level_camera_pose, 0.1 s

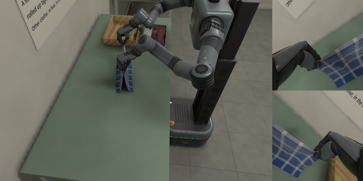R -86 781 1163, -11 99 -1, -99 -11 -6, 0, tips 16 36 124, 24 49 124, 6 48 124, -14 43 56. L -72 778 904, -12 99 -1, 99 12 6, 0, tips 16 -36 124, 24 -50 125, 6 -49 125, -14 -43 57. Base. Camera 963, 1 73 68, 100 -1 0
R478695541489599499401489494000t500500500i500500500m500500500r500500500 L482694476488599499599512506000t500500500i500500500m500500500r500500500 B500500500

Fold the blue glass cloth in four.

R475690541486599498402486489000t503520493i499490496m500493496 L483689476486599498598514511000t503481493i499509496m500509495r500501500
